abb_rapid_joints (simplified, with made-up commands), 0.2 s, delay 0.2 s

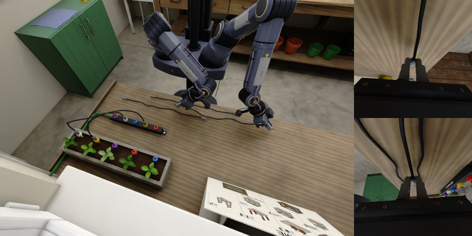R joints -35 76 17 78 -52 89 -9, 393 37 51, 0 -64 -77, 100 -3 2, 12. L joints 13 39 -16 110 -90 43 -37, 400 501 52, 1 64 -76, -100 1 0, 12. Torso joints 508. Base. Camera 913 250 776, -50 -22 -84, -32 94 -6
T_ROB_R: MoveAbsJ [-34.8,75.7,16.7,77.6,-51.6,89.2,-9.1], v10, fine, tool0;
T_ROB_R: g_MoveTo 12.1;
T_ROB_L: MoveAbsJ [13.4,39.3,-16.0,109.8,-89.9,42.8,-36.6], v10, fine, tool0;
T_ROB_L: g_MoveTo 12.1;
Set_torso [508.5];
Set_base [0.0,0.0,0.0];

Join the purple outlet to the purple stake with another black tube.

T_ROB_R: MoveAbsJ [-30.5,62.1,18.9,86.4,-50.7,85.7,-5.3], v300, fine, tool0;
T_ROB_R: g_MoveTo 0.0;
T_ROB_L: MoveAbsJ [9.7,27.5,-8.3,107.9,-67.7,50.2,-55.0], v300, fine, tool0;
T_ROB_L: g_MoveTo 0.1;
Set_base [0.0,0.2,0.0];
